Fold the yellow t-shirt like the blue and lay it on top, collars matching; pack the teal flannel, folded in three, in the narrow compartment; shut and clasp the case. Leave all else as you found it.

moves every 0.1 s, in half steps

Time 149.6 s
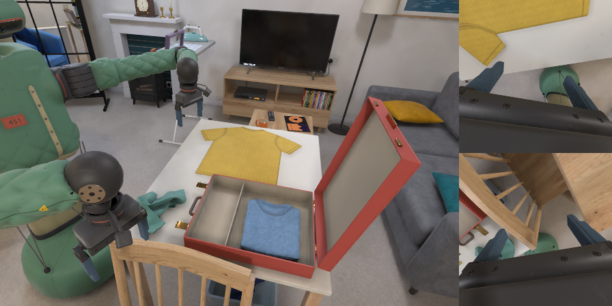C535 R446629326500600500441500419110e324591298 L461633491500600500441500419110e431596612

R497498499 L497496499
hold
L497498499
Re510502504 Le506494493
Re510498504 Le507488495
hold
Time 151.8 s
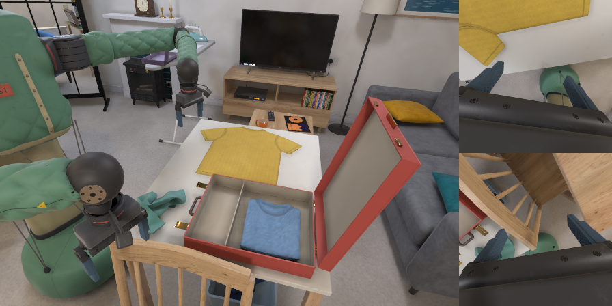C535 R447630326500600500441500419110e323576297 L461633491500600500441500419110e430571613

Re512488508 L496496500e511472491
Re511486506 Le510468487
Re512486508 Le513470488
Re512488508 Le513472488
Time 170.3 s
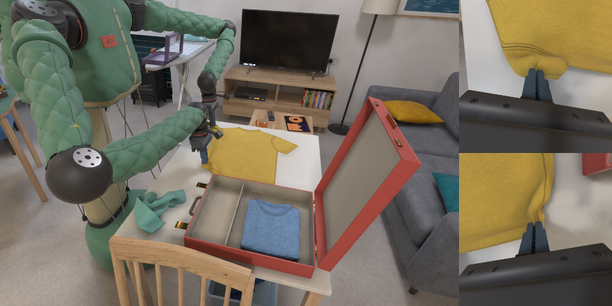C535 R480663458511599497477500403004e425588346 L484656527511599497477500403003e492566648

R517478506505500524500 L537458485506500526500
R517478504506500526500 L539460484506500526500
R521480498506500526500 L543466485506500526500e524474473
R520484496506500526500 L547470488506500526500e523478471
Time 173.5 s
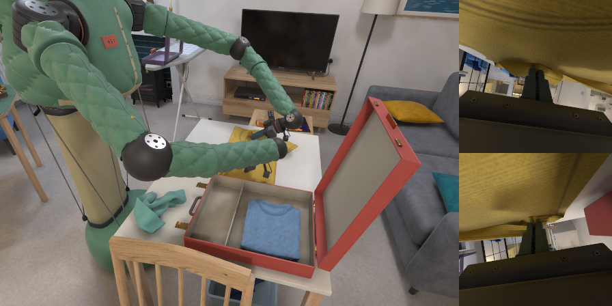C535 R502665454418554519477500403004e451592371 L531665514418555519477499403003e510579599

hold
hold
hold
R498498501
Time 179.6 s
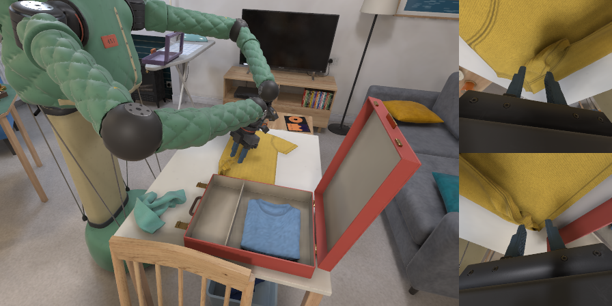C535 R510654452475597493566512426036e449569358 L532655517481597517408488464035e507561623

R478500504508466488500 L476502510488532492500e491500521
R480500504508468488500 L475500508488530492500e491498521
R477500503508470488500 L475500508488530492500e490502519
R477500503508472488500 L475502508489530494500e489504522
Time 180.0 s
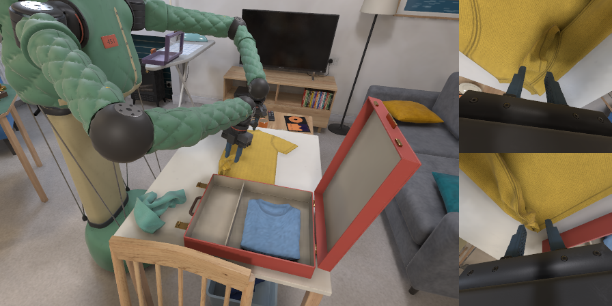C535 R505654453486599494583509445036e446568354 L527656519490599512401491487035e504560629

R480498504506472489500 L477502507489528494500
R482500503507474491500 L480502508489526494500
R483500505507476491500 L481502507491524493500
R484500504505478491500 L483500507491522495500
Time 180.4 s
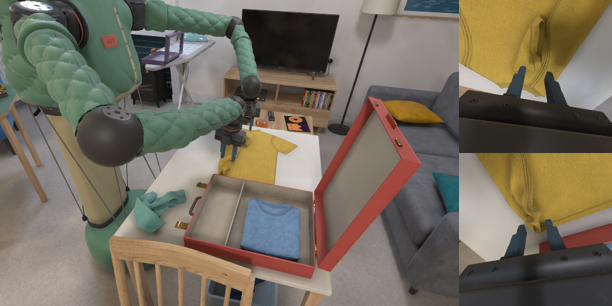C535 R502655454494600497593504463036e442568351 L523657521496600505400496508035e501560635

R486498502503480492500 L483500505492520497500
R487498501504482494500 L484500504494518496500
R487500501504484494500 L486500503494516496500
R492500501 L492498501497510497500
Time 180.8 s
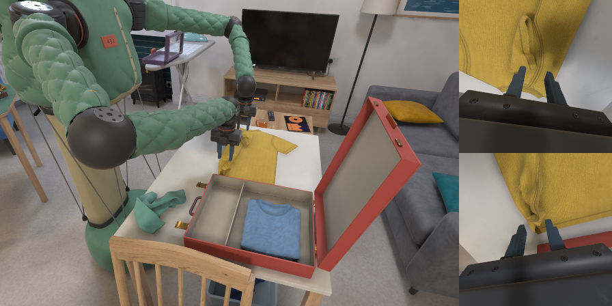C535 R499655454499600499597500476036e439568348 L520658522500600500402499521035e499560639

L494498500
hold
hold
R497512497 L503514497498500494500
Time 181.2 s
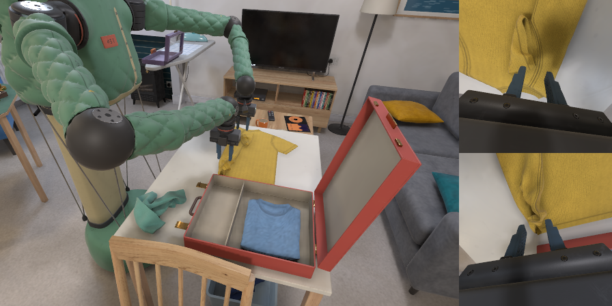C535 R499655454500600499597500477036e439568348 L519658522500600500403500523035e499561639

R498528494 L507530495497500488500e506514487
R500532494 L507536495497500488500
R500526496 L509528494497500488500
R500520496 L507522495498500490500
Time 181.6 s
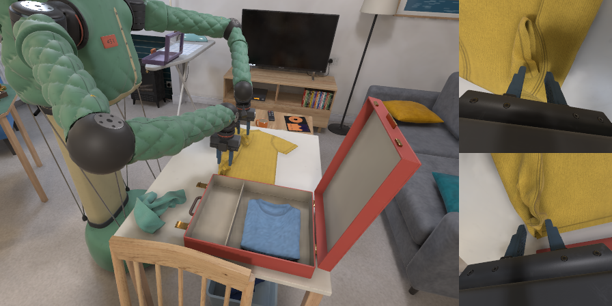C535 R499661453500600499597500477036e438571349 L521665521508600498403508523035e499563638

R499516498 L503516497499500492500
R497508499 L501510497
R497504499e507500506 L500506500499500498500
hold
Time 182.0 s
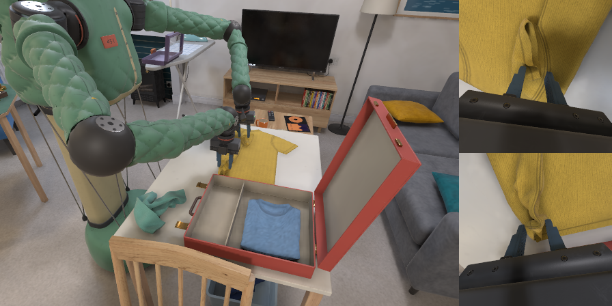C535 R499664453500600500597500477036e438572349 L522668520511599497403512523035e499565638

hold
hold
R498498501
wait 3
R497498499500498500494 L497498499499500498494
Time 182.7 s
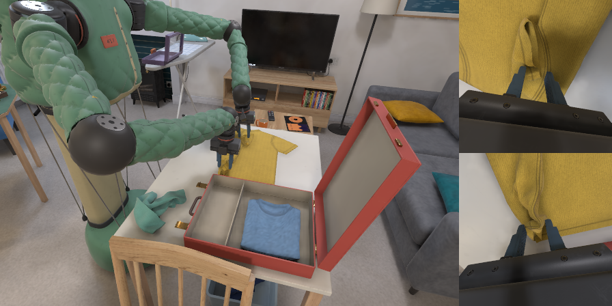C535 R500664453500600499597500477036e439571349 L522668520512599497403512523035e499565638

hold
hold
R498496501502500499494 L498496501500500500494
hold
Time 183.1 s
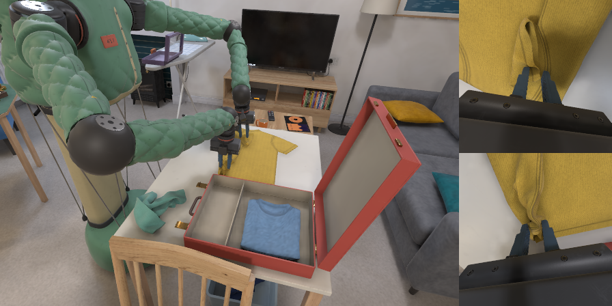C535 R500664453500600500597500477024e438571349 L522668520512599497403512523023e499565638

R498498501500500500494 L498496501500500500494
hold
R498498501500500500494 L497498499500500500494
hold
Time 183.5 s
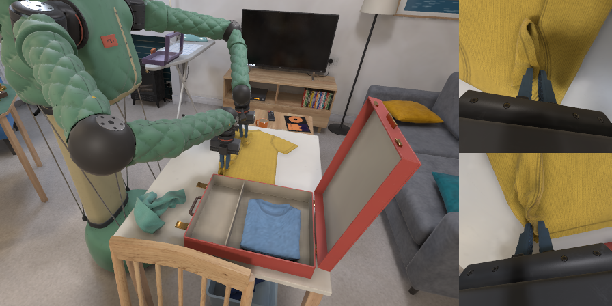C535 R500664453500600500597500477012e438572349 L522668520512599497403512523011e499565638

R497496499500500500497 L497498499502500499497
hold
R497498499500500500497 L498496501500500500497
hold
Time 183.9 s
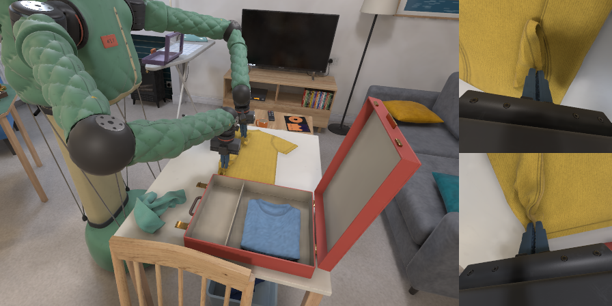C535 R499664453500600500597500477004e438571349 L522668520512599497403512523003e499565638

R498498501 L498498501
hold
L497498499500500500497
hold
hold
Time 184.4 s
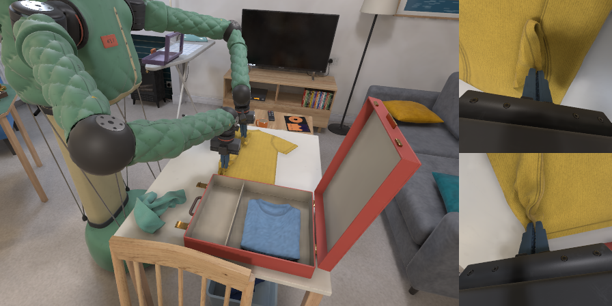C535 R499664453500600500597500477004e438572349 L522668520512599497403512523003e499565638

L498498501500500500504
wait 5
R495490498499500496500 L502488499501500504500
R492482497498500494500 L504478499503500507500
R488476496500500494500 L506472498503500512500
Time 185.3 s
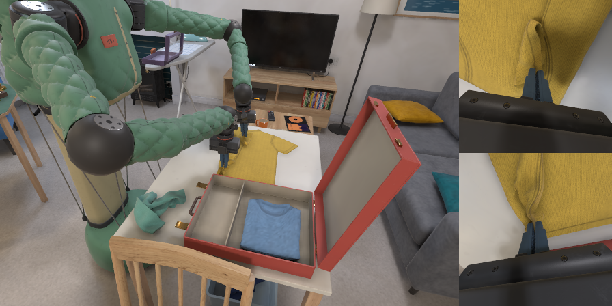C535 R499663453502600499597498477004e438571348 L523666520509600498403509523003e499564637

R487474494499500492500 L508474499503500514500
R484472493499500492500 L512476497505500517500
R483472494497500493500 L514480497505500517500
R478474494498500494500 L516482496503500518500
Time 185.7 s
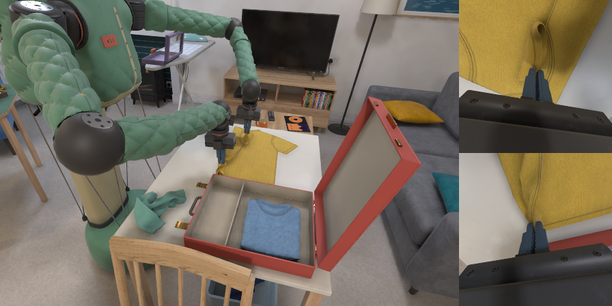C535 R496657452507600498597493477004e435569345 L525661520497600501403497523003e501562635

R478476494 L518484497503500518500
R476478494 L518488497504500516500
R476480494 L516490496504500516500e517500467
R478484494 L514494497503500514500e516500470
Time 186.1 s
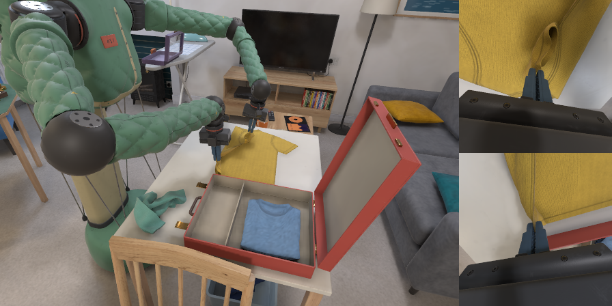C535 R491653450508600498597491477004e431567343 L529659519485599503404484523003e503561631

R483488494 L512494497502500510500
R488492498 L506496500
L502496499501500502500
hold
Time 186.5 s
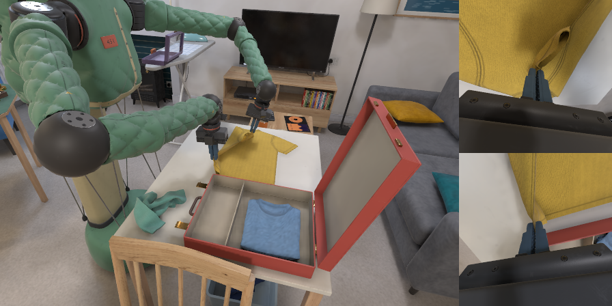C535 R489652449508600498597491477004e430566341 L531659519480598504405479522003e504561629

hold
hold
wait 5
R506498498502500506500 L502498499501500504500
R514500497503500512500e517494510 L508498499502500510500
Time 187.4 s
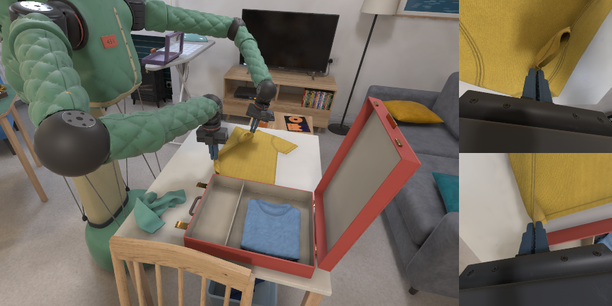C535 R490652449507600498597493477004e430566341 L532659518479598505405478522003e505561628

R519502494505500517500 L512500497503500514500
R523502493504500520500 L512502497504500516500
R524504490505500524500 L512504497505500517500
R527508491506500526500 L514502497503500518500
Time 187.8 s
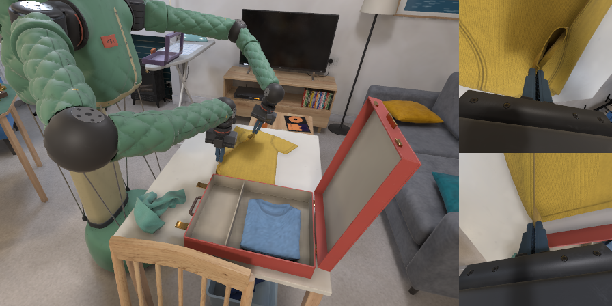C535 R495653448492600502597508477004e434565344 L535660518468594508408467521003e507563623

R527514491507500527500 L514504497504500520500
R527516491506500530500 L516506496504500522500
R525520492506500530500 L515508494504500522500
R521524494507500527500 L514510497506500519500
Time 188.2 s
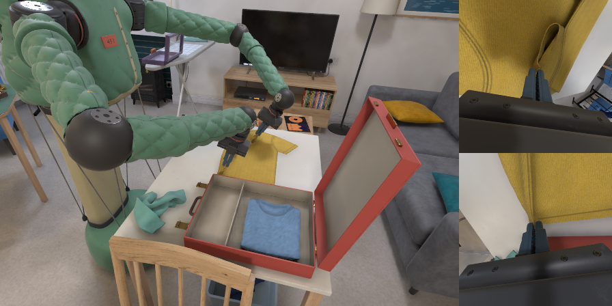C535 R501657446471595507593530478004e439568349 L538662517453588510415452520003e509567616

R517526495507500527500 L511512496506500519500
R516524496507500527500e537524539 L509512496506500519500e513524441
R511522496505500524500 L509512496505500517500
R507522497504500520500 L508512499504500516500
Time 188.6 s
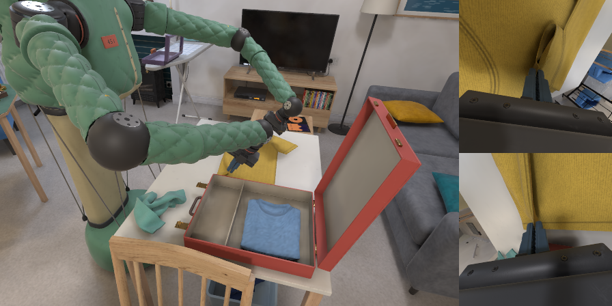C535 R505663445452587512585549480004e445572355 L541665516441580514422440518003e511570607

R504520499503500518500 L506512498502500514500
R502514499502500516500 L504510499503500512500
R500506500502500510500 L502504499
hold
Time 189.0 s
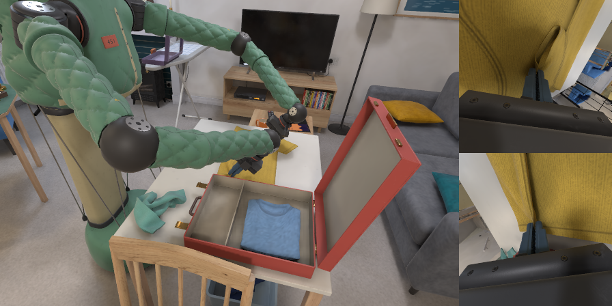C535 R506667444443581513579559481004e447576358 L542668515435574515428433517003e511574602

hold
hold
L498498501
hold
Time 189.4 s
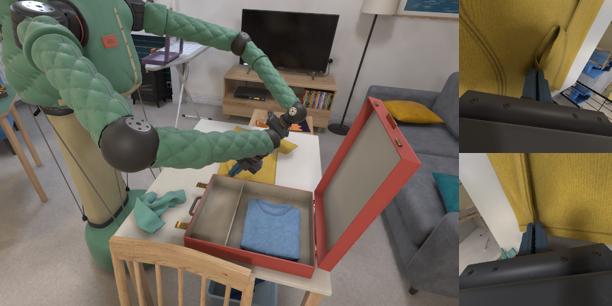C535 R506667444443581513579559481004e447576359 L542667515435574515427433517003e511574602

R500500500
L501498502
hold
L498498501
